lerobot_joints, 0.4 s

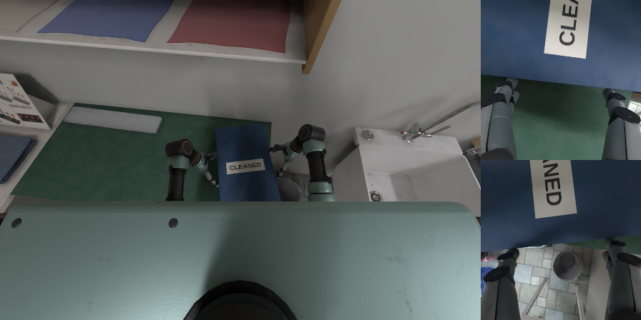R joints 3 4 94 28 -102 1, 414 -167 107, -9 40 -91, 100 6 -8, 126, tips 0 -75 146, 12 74 147, -12 74 147. L joints -8 -5 105 19 -97 13, 377 120 106, 0 -40 -92, -98 -19 8, 126, tips 0 75 145, 12 -74 147, -12 -74 146. Torso joints 901. Base. Head 0 66. Camera 113 0 819, 41 0 -91, 0 -100 0
{"right_j1.pos": 3.1, "right_j2.pos": 3.9, "right_j3.pos": 94.0, "right_j4.pos": 27.7, "right_j5.pos": -101.7, "right_j6.pos": 1.5, "right_grip.pos": 100, "right_thumb_x.pos": 0.0, "right_thumb_y.pos": -74.9, "right_thumb_z.pos": 145.6, "right_index_x.pos": 11.5, "right_index_y.pos": 74.1, "right_index_z.pos": 146.9, "right_middle_x.pos": -11.5, "right_middle_y.pos": 73.8, "right_middle_z.pos": 146.5, "left_j1.pos": -7.7, "left_j2.pos": -5.2, "left_j3.pos": 105.3, "left_j4.pos": 18.6, "left_j5.pos": -97.1, "left_j6.pos": 13.5, "left_grip.pos": 100, "left_thumb_x.pos": 0.0, "left_thumb_y.pos": 75.0, "left_thumb_z.pos": 145.0, "left_index_x.pos": 11.5, "left_index_y.pos": -73.7, "left_index_z.pos": 146.8, "left_middle_x.pos": -11.5, "left_middle_y.pos": -74.4, "left_middle_z.pos": 146.4, "t1.pos": 900.6, "forward.pos": 0.0, "left.pos": 0.0, "turn_left.pos": 0.0, "pan.pos": 0.0, "tilt.pos": 65.8}

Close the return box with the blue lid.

{"right_j1.pos": 2.0, "right_j2.pos": 3.6, "right_j3.pos": 94.2, "right_j4.pos": 27.9, "right_j5.pos": -99.9, "right_j6.pos": 1.8, "right_grip.pos": 100, "right_thumb_x.pos": 0.0, "right_thumb_y.pos": -73.5, "right_thumb_z.pos": 145.7, "right_index_x.pos": 11.5, "right_index_y.pos": 70.6, "right_index_z.pos": 147.3, "right_middle_x.pos": -11.5, "right_middle_y.pos": 73.9, "right_middle_z.pos": 146.4, "left_j1.pos": -8.4, "left_j2.pos": -5.7, "left_j3.pos": 105.0, "left_j4.pos": 18.5, "left_j5.pos": -95.2, "left_j6.pos": 13.3, "left_grip.pos": 100, "left_thumb_x.pos": 0.0, "left_thumb_y.pos": 74.7, "left_thumb_z.pos": 145.3, "left_index_x.pos": 11.5, "left_index_y.pos": -70.5, "left_index_z.pos": 147.3, "left_middle_x.pos": -11.5, "left_middle_y.pos": -73.8, "left_middle_z.pos": 146.4, "t1.pos": 900.6, "forward.pos": 0.0, "left.pos": -0.2, "turn_left.pos": 0.0, "pan.pos": 0.0, "tilt.pos": 65.8}
